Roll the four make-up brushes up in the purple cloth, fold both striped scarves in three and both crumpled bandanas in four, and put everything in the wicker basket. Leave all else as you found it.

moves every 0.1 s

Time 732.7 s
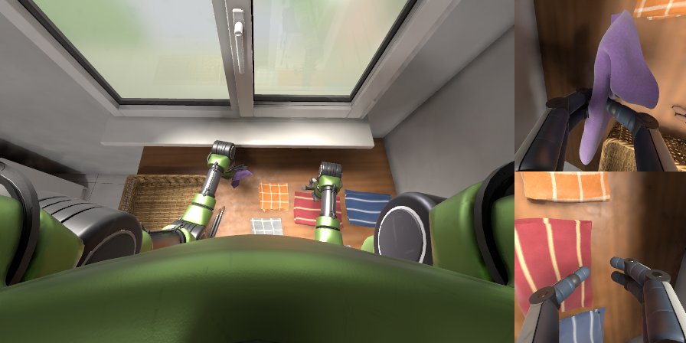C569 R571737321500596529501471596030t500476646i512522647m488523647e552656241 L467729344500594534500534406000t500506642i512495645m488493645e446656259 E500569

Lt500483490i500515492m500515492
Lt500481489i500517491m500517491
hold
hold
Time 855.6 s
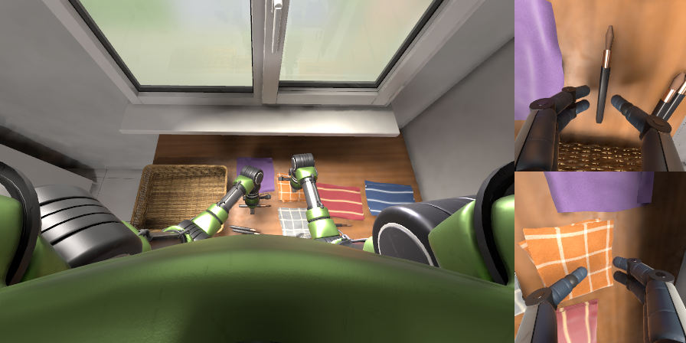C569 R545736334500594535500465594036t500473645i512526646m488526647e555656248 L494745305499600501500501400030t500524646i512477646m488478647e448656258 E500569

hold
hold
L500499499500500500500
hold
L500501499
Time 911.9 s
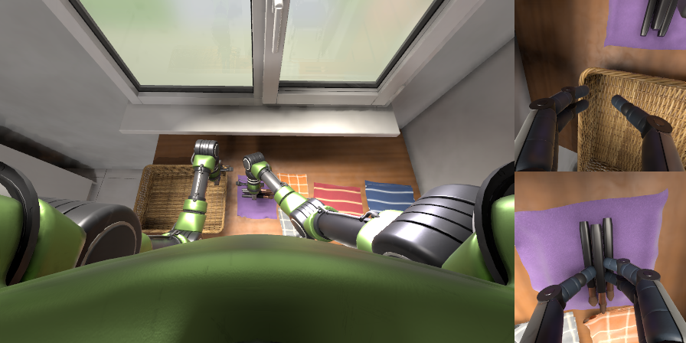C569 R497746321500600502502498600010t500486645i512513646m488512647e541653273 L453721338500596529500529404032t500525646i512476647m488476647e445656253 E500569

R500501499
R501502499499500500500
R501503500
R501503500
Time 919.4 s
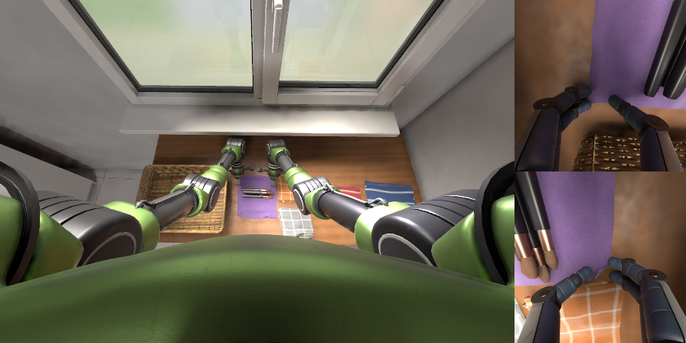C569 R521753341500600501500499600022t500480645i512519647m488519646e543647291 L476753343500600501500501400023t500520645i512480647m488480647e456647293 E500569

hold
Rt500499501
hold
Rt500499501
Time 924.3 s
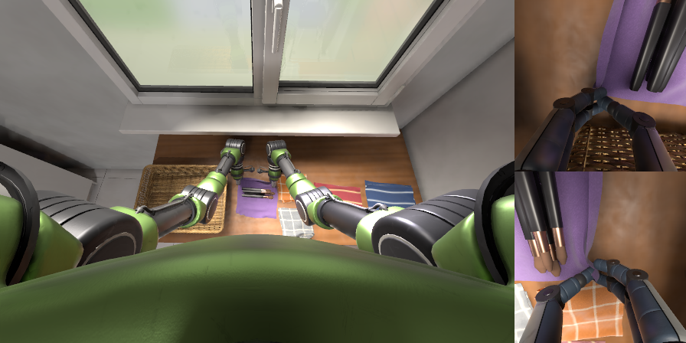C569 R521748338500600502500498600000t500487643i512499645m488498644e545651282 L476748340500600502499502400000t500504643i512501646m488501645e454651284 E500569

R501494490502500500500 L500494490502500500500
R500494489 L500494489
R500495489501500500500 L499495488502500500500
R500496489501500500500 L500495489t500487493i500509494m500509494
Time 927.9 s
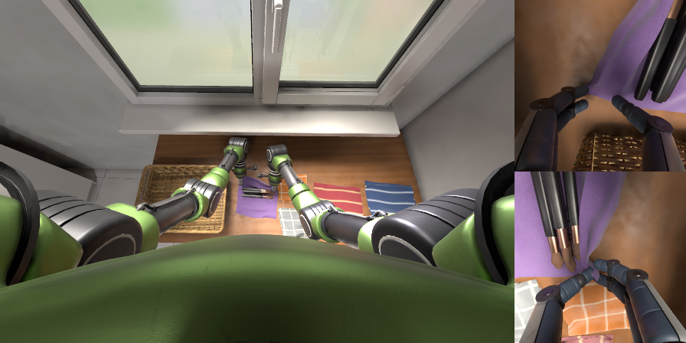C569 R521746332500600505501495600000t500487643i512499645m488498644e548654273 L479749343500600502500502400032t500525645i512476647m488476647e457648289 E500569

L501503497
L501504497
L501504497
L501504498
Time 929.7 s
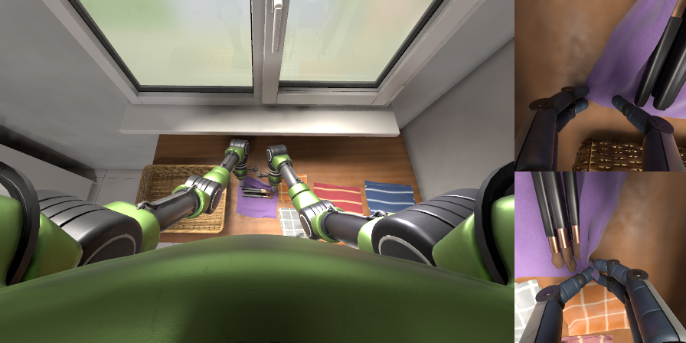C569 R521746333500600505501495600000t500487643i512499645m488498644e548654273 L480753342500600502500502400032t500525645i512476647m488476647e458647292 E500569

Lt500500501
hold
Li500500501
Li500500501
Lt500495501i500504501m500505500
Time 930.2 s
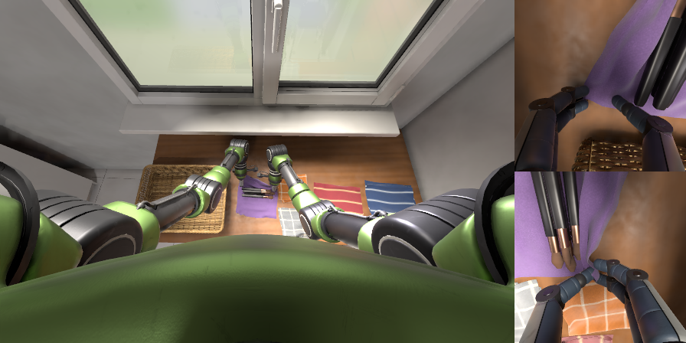C569 R521746333500600505501495600000t500487643i512499645m488498644e548654273 L480753342500600501500501400032t500525646i512476647m488476647e458647292 E500569

Lt500495500i500505500
Lt500494500i500505500m500505500
Lt500494500i500506500m500506500
L499502499t500494500i500505500m500505500
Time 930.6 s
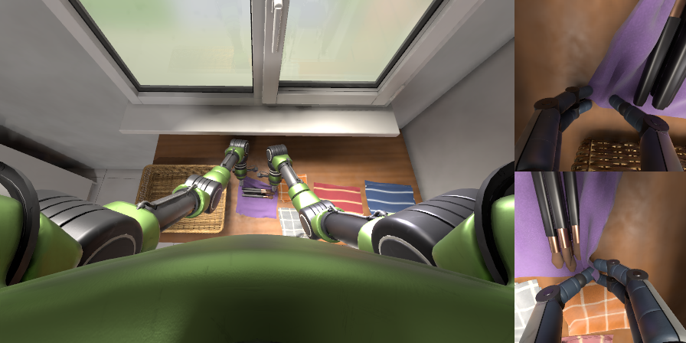C569 R521746333500600505501495600000t500487643i512499645m488498644e548654273 L480753342500600501500501400021t500520646i512482647m488483647e458647292 E500569

Lt500494500i500505500m500506500
Lt500494500i500506500m500506500
Lt500494500m500506500
Lt500495500i500506500m500506500
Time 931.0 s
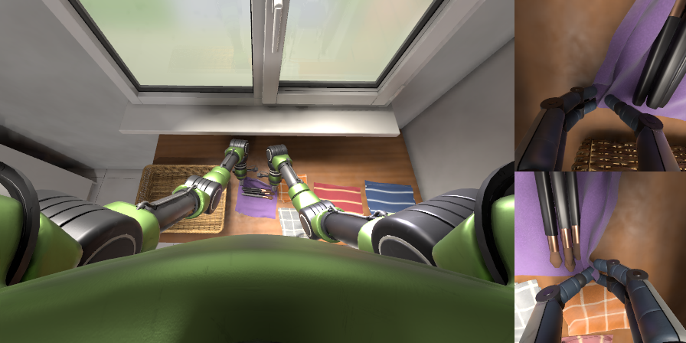C569 R521746333500600505501495600000t500487643i512499645m488498644e548654273 L480753342500600501500501400008t500514646i512488647m488489647e458647291 E500569

Lt500495500i500506500m500506500
Lt500495500i500505500m500506500
Lt500495500i500505500m500506500
Lt500495500i500505500m500506500
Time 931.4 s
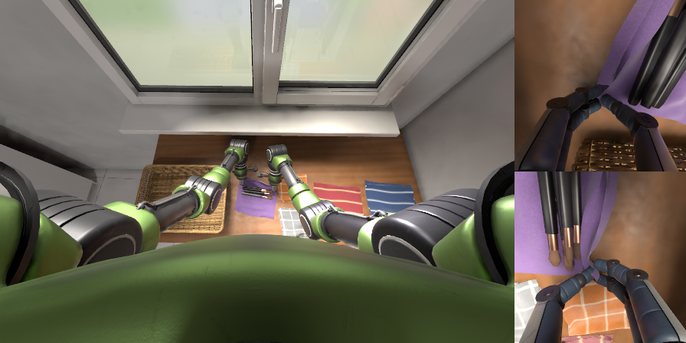C569 R521746333500600505501495600000t500487643i512499645m488498644e548654273 L480752342500600502500502400000t500509646i512494647m488496647e457647291 E500569

L500503499t500495500i500505500
Lt500499499i500506499m500504499
L500503499t500491496i500507497m500508496
L499502498t500483492i500513494m500514493
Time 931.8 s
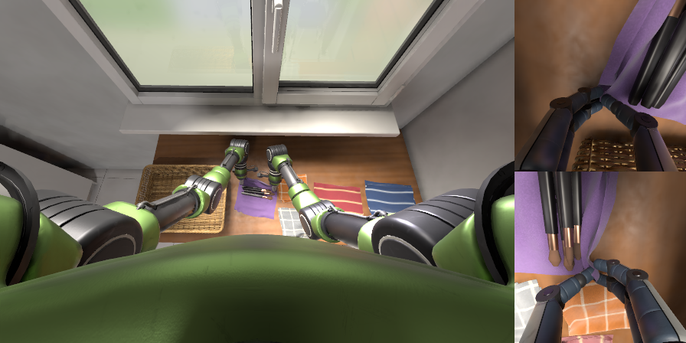C569 R521746333500600505501495600000t500487643i512499645m488498644e548654273 L480752342500600502500502400000t500510646i512496647m488497647e458647292 E500569

Lt500476487i500517491m500519490
hold
hold
L500502499
hold
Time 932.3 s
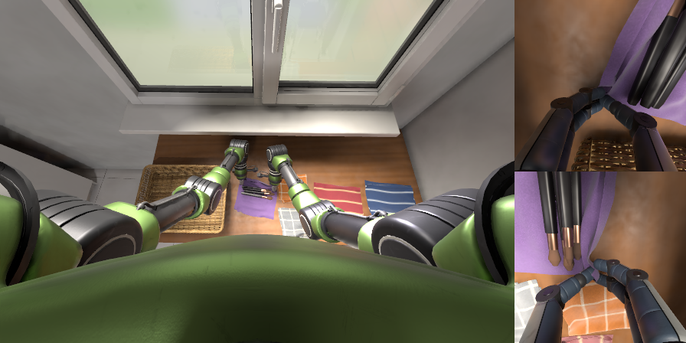C569 R521746333500600505501495600000t500487643i512499645m488498644e548654273 L480752342500600502500502400000t500508645i512498646m488498647e457647291 E500569

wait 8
L499503499
hold
hold
hold
L499501498
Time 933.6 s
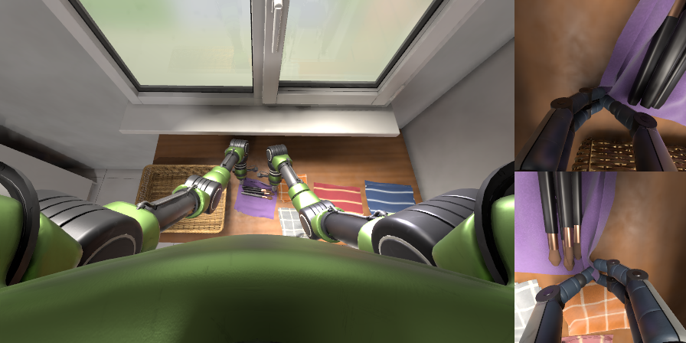C569 R521746333500600505501495600000t500487643i512499645m488498644e548654273 L480753342500600502500502400000t500508645i512498646m488498647e458647292 E500569

L499500498
L499498498
L499496498
L499494497
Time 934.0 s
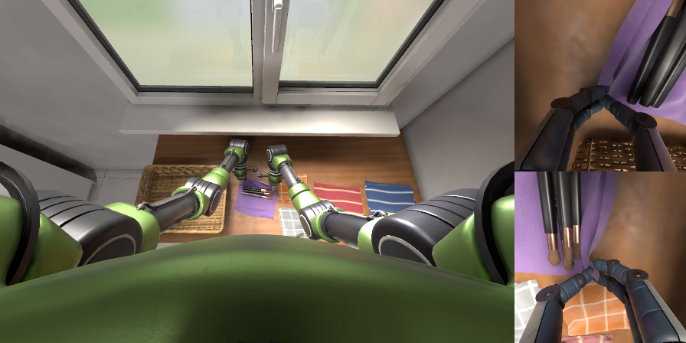C569 R521746332500600505501495600000t500487643i512499645m488498644e548654273 L480752342500600502500502400000t500508645i512499646m488498647e457648290 E500569

L499493497
L499493496
L499493496
L498493495501500500500
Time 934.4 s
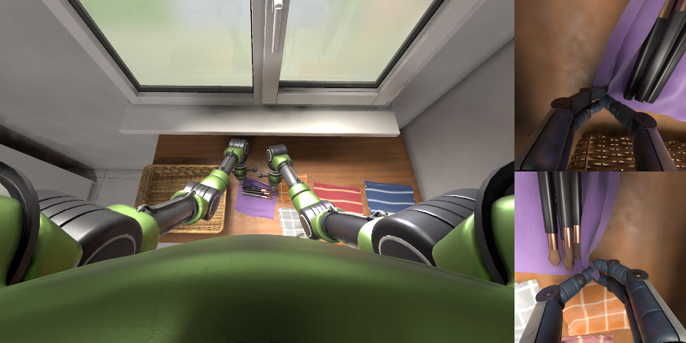C569 R521746332500600505501495600000t500487643i512499645m488498644e548654273 L480749341500600502500502400000t500507645i512499646m488498647e456649287 E500569

L498494495
L498496495
L499497497
L499498498
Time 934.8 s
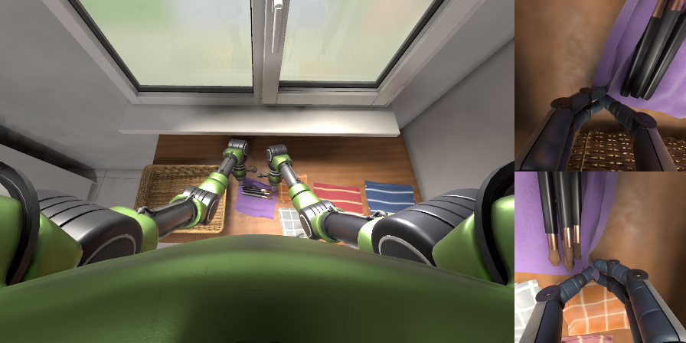C569 R521746333500600505501495600000t500487643i512499645m488498644e548654273 L479748340500600503500503400000t500507645i512499646m488498647e455651284 E500569

hold
hold
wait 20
L500499498
R500499498 L499497496501500500500
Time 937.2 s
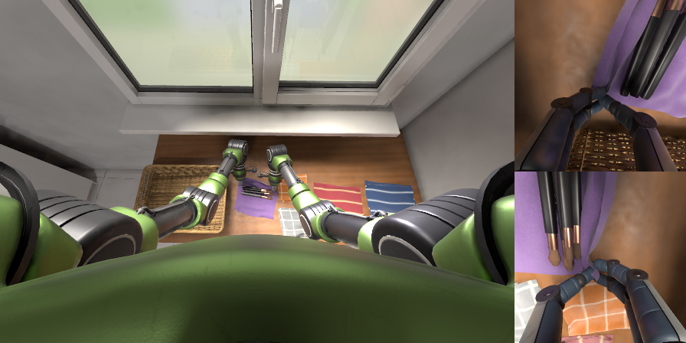C569 R521746333500600505501495600000t500487643i512499645m488498644e548654273 L479748340500600503500503400000t500507645i512499646m488498647e455651283 E500569

R500498496501500500500 L499496494
R500497493 L499494493
R500497492501500500500 L499494492501500500500
R500498491501500500500 L498494491
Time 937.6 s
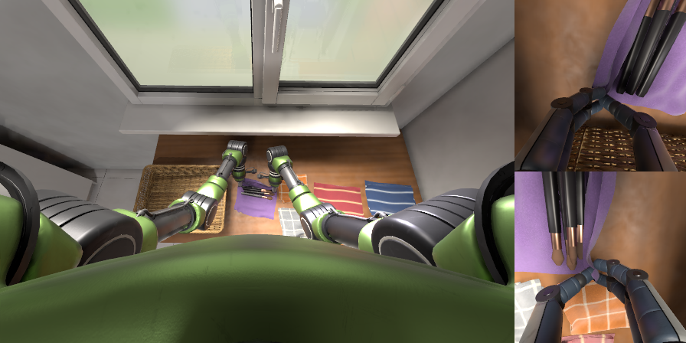C569 R521745331500600506500494600000t500487643i512499645m488498644e548654270 L479747338500600503500503400000t500507645i512499646m488498647e454652279 E500569

R500498492 L498495491501500500500
R501499491501500500500 L498496491501500500500
R501498491 L499496490502500500500
R501499490 L499496490
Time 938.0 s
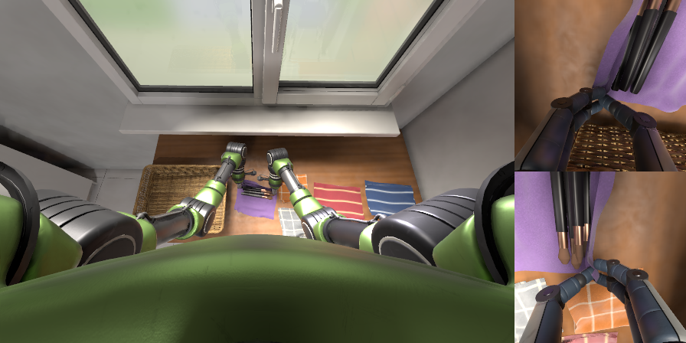C569 R521745328500600507500493600000t500487643i512499645m488498644e550655267 L478745335500600505500505400000t500507645i512499646m488498647e452653275 E500569

R501499489 L499497489
R500499488 L499498490501500500500
R500499489 L499499490501500500500
R500500489 L499499490
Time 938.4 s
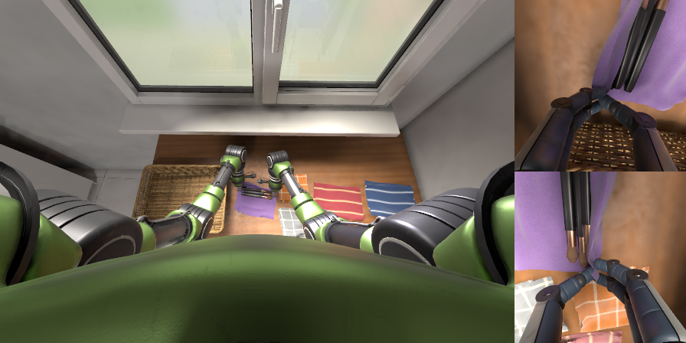C569 R521744325500600507501493600000t500487643i512499645m488498644e551656264 L478744332500600506500506400000t500507645i512499646m488498647e451654270 E500569

R501501489 L499500490501500500500
R500501490 L499500490
R500501490 L500500491
R500502490 L500500491
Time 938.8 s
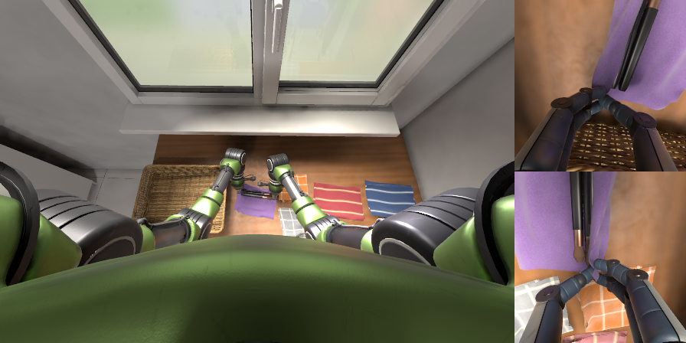C569 R521745322500600507500493600000t500487643i512499645m488497644e552656261 L477744329500600507500507400000t500507645i512499646m488498647e450655267 E500569

R501502492 L500500493
R500501494 L499500495
hold
hold
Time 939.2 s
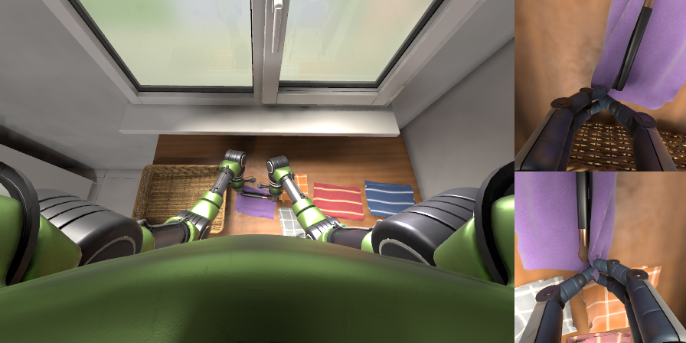C569 R521746320500600507501493600000t500487643i512500645m488497644e552656259 L477745327500600507500507400000t500507645i512499646m488498647e449655265 E500569

hold
hold
hold
hold
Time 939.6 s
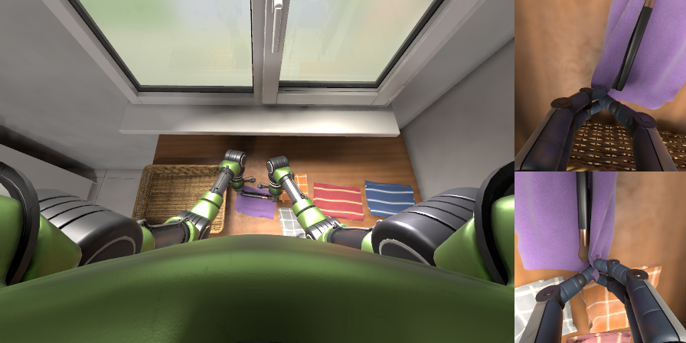C569 R521746320500600507501493600000t500487643i512500645m488497644e552656259 L477745327500600507500507400000t500507645i512499646m488498647e449655265 E500569

hold
hold
hold
hold
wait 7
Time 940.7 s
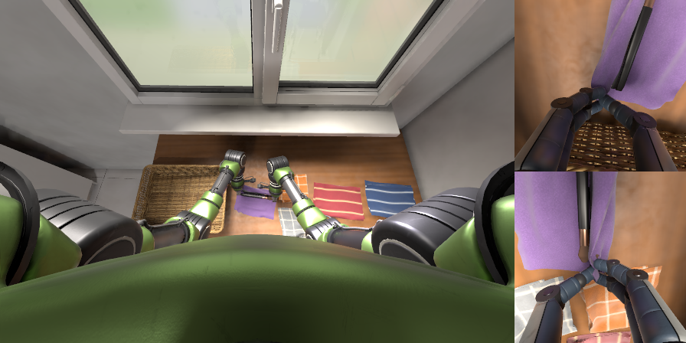C569 R521746320500600507501493600000t500487643i512500645m488497644e552656259 L477745327500600507500507400000t500507645i512499646m488498647e449655265 E500569

hold
hold
hold
hold
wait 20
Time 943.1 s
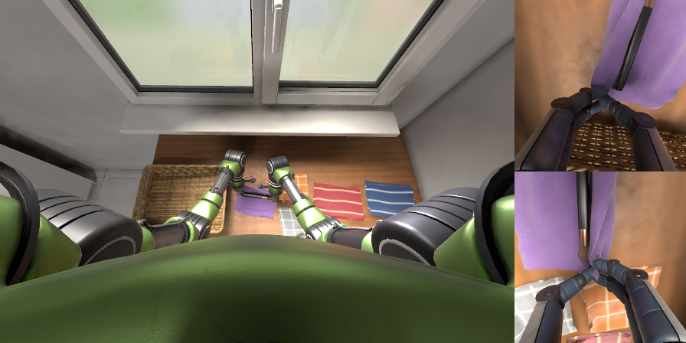C569 R521746320500600507501493600000t500487643i512500645m488497644e552656259 L477745327500600507500507400000t500507645i512499646m488498647e449655265 E500569

hold
hold
hold
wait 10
R501500498 L500500498
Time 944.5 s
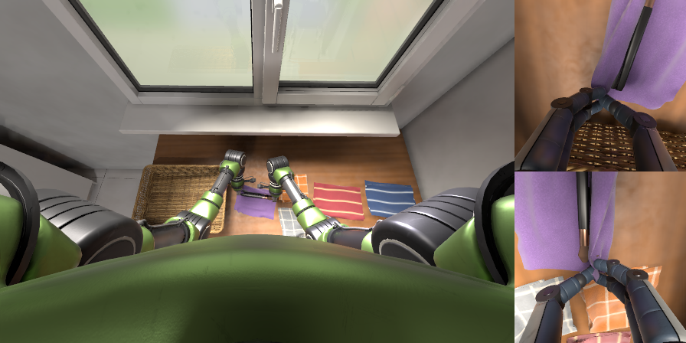C569 R521746320500600507501493600000t500487643i512500645m488497644e552656259 L477745327500600507500507400000t500507645i512499646m488498647e449655265 E500569

R501501497
R500502496 L500500497
R500502495 L500500496
R500502494 L500500496
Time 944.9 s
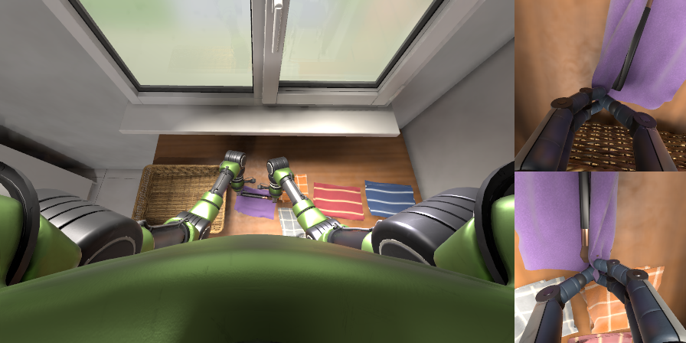C569 R521746319500600507501493600000t500487643i512500645m488497644e552656259 L477745326500600507500507400000t500507645i512499646m488498647e449656265 E500569

R500503494 L500500496
R500503494 L500499496t500479489
R500503494 L500500496
Rt500514494i500488494m500490495 L500500496
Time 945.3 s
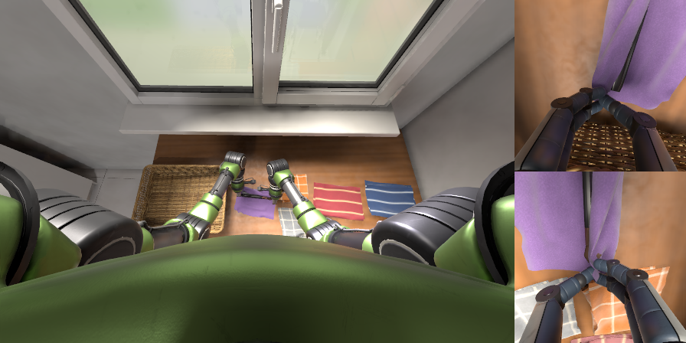C569 R521747317500600507501493600000t500487643i512499645m488497644e553656258 L477745325500600507500507400000t500507645i512499646m488498647e449656264 E500569

R500502497t500516493i500487493m500489494
hold
hold
hold
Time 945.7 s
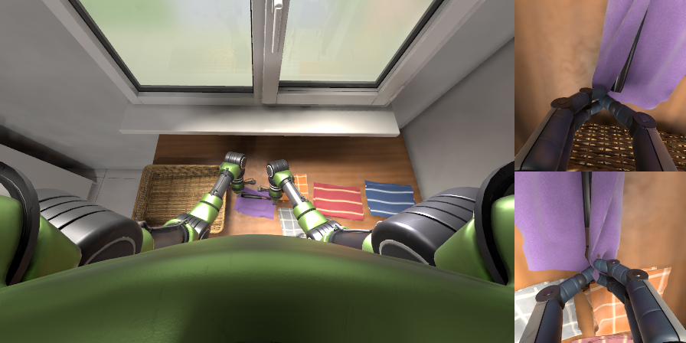C569 R521747317500600507501493600000t500487643i512499645m488497644e553656257 L477745325500600507500507400000t500507645i512499646m488498647e449656263 E500569

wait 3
Lt500482490i500512494m500516492
Lt500493495i500501497m500503496
Lt500509500i500486501m500488499
Lt500515501i500482501m500485499
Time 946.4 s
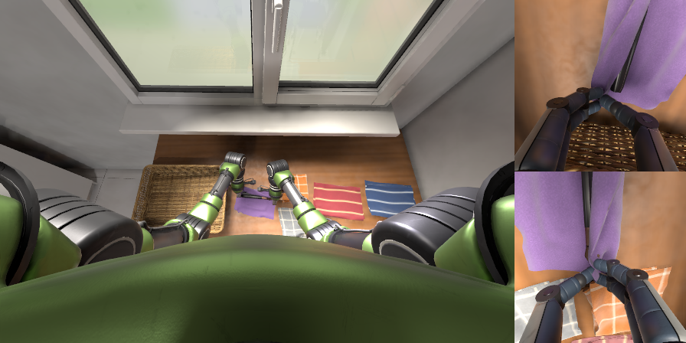C569 R521747317500600507501493600000t500487643i512499645m488497644e553656257 L477745325500600507500507400000t500508644i512495645m488495646e449656264 E500569

Lt500517502i500481502m500481500
Rt500511495i500490495m500493496 Lt500510501i500489501m500488501
Rt500507498i500493498m500496498 Lt500503500i500496500m500494501
Ri500493497 Lm500499500
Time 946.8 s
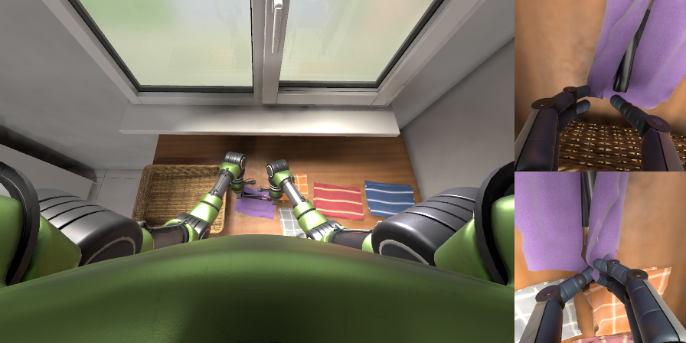C569 R521748316500600507501493600000t500487644i512500646m488498645e553656257 L477745325500600507500507400027t500523646i512479647m488478647e449656263 E500569

Rt500508497m500495497
R500499499500500502500t500509496i500492496m500494497 L500499498
R501499499500500503500t500510496i500491496m500493497 L500499497
R501500499500500504500 L500499495
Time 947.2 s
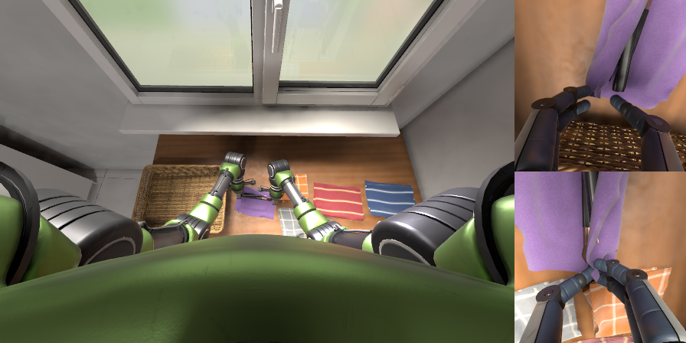C569 R522747316498600507501493600000t500487644i512500646m488498645e553656257 L477745324500600507500507400027t500523646i512479646m488479646e449656263 E500569

R501500499500500504500m500493496 L500499494
R500500499500500505500t500511496i500490495m500492496 L500499493
R501500499500500505500 L500499492
R501500499500500505500t500512495 L500500491
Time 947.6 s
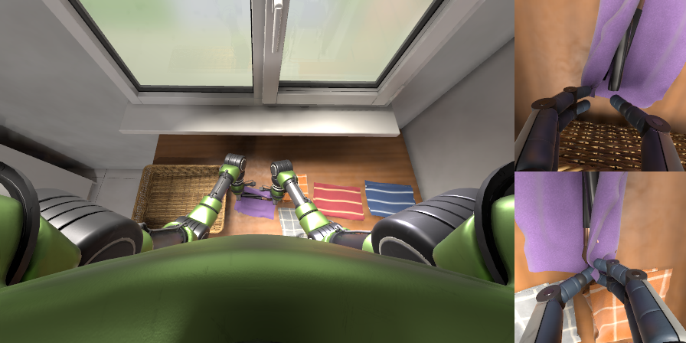C569 R522748316492599507501493600000t500487644i512499646m488498645e554656256 L477745322500600507500507400027t500523646i512479646m488479646e448656261 E500569

R500500499500500504500i500489495 L500500490
R500499499500500503500t500513494i500489494m500491495 L500501489
R500499499500500502500 L500501488
Ri500488494m500490495 L499502487
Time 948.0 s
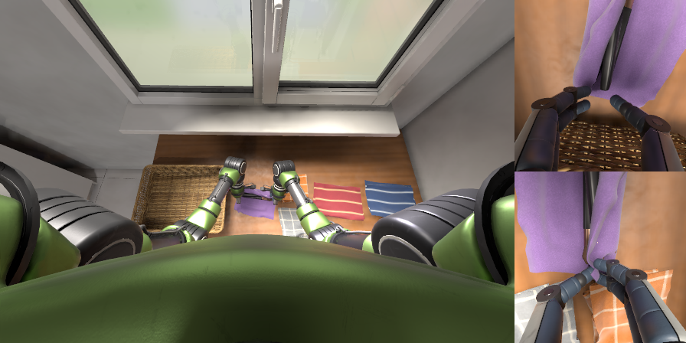C569 R521748316489599507501493600000t500487644i512499646m488498645e554656255 L477745319500600507500507400027t500523646i512479646m488479646e447656258 E500569

Rt500514494 L500502487
R500500499 L500503488
Rt500515493i500487493m500490494 L500504488
Rm500489494 L500505488
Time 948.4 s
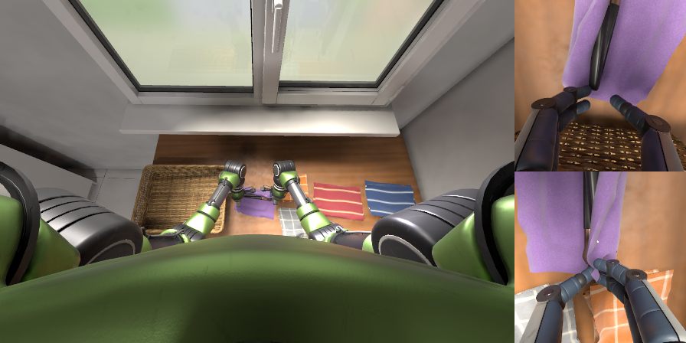C569 R522748316488599507501493600000t500487644i512499646m488498645e554656256 L477746315500600507500507400027t500523646i512479646m488479646e446656255 E500569

L500504489
Rt500516493 L499503490
Ri500486493 L499503492
Rt500517492i500486492m500488493
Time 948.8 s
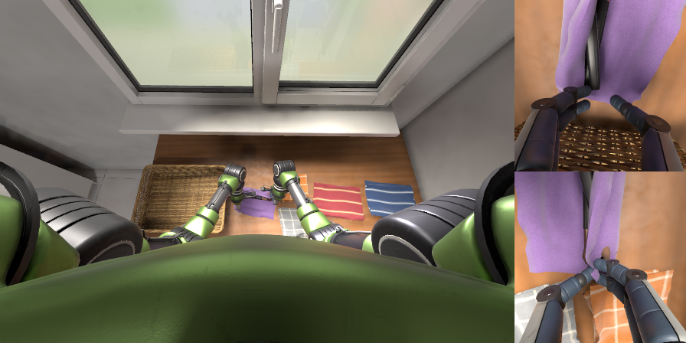C569 R522748316488599507501493600000t500487644i512499646m488497645e554656256 L477747312500600507500507400027t500523646i512479646m488479646e445656253 E500569

hold
hold
hold
L500495499501500500500
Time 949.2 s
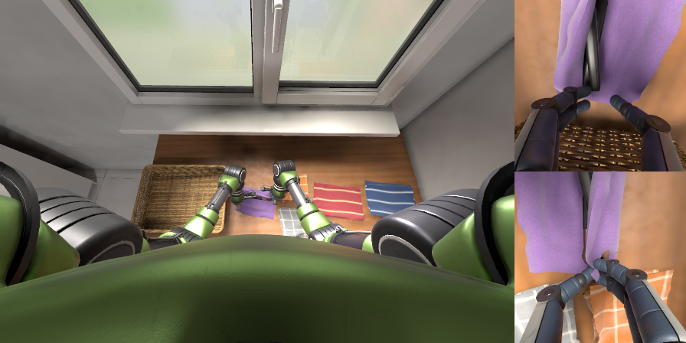C569 R522748316488599507501493600000t500487644i512499646m488497645e554656256 L477748312500600507500507400027t500523646i512479646m488479646e445656253 E500569

L499490499
L499485499503500500500
L499483500503500500500
L500485506503500500500
